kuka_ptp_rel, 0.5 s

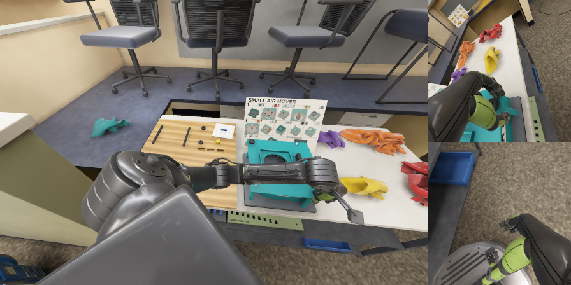R joints -31 14 0 63 85 -17 0, 141 -260 500, 16 70 -69, 54 -65 -53, 96, tips 15 -12 123, 21 106 124, 4 106 125, -13 107 122, -28 104 102. L joints 40 10 -48 102 20 -86 29, 490 -21 915, 2 -1 -100, -90 43 -2, 33, tips 15 -23 124, 24 -70 125, 6 -71 125, -10 -40 66, -21 -39 60. Torso joints 456. Base. Head 50 47. Camera 72 60 1425, 44 53 -73, 77 -64 0

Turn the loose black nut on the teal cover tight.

R: PTP_REL {A1 -0.02, A2 -0.01, A3 -0.02, A4 0.03, A5 -0.06, A6 0.04, A7 0.06}
L: PTP_REL {A1 0.89, A2 3.82, A3 3.53, A4 -2.99, A5 4.44, A6 3.58, A7 -4.79}
L: GRIP(32.2)
